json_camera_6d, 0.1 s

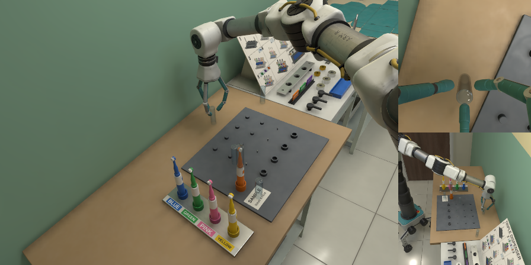R 50 -89 1114, 11 73 67, 65 46 -61, 33, tips 0 -24 199, 20 11 199, -20 11 199. Base. Camera 1610, -11 -73 -67
{"arm": {"position": [0.050, -0.089, 1.114], "rotation": [0.752, -0.505, 0.425, 0.650, 0.458, -0.606], "gripper": 0.033, "thumb": [0.000, -0.024, 0.199], "index": [0.020, 0.011, 0.199], "middle": [-0.020, 0.011, 0.199]}, "base": [0.000, 0.000, 0.000]}

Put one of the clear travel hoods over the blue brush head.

{"arm": {"position": [0.051, -0.085, 1.118], "rotation": [0.751, -0.505, 0.427, 0.652, 0.458, -0.605], "gripper": 0.033, "thumb": [0.000, -0.024, 0.199], "index": [0.019, 0.011, 0.199], "middle": [-0.020, 0.011, 0.199]}, "base": [0.000, 0.000, 0.000]}
